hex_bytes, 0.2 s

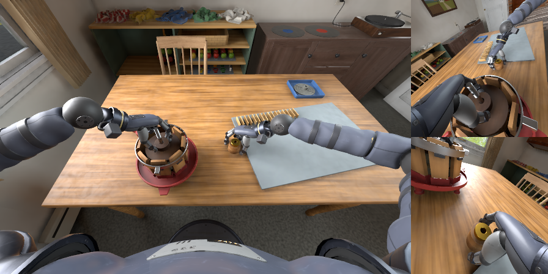R 128 553 357, -23 96 -18, -73 -5 68, 63, tips 15 7 125, 24 85 126, 6 85 126, -10 40 66, -21 39 59. L -150 416 287, 26 96 -14, -67 7 -74, 40, tips 17 -16 124, 24 -71 125, 6 -70 125, -10 -43 56, -22 -42 51. Base. Camera 570, 0 80 60, 100 0 0

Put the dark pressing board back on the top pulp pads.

8008008008008008006BD8028217FF8007CD8008007D88008008008008008008008008008008008008008E180087B80C8107AE80B8017BC80D800800800800800800800800800
